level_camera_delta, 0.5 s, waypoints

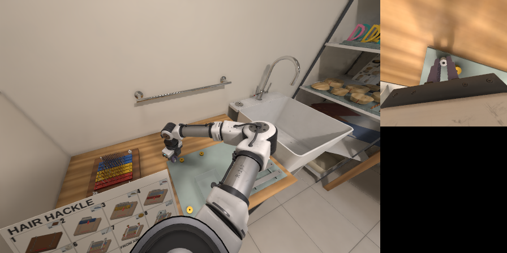R -92 628 425, 0 100 1, 58 -1 82, 16. Base. Camera 1418, 0 66 75, 100 0 0

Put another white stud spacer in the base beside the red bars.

R446411461499533500484 B500500500
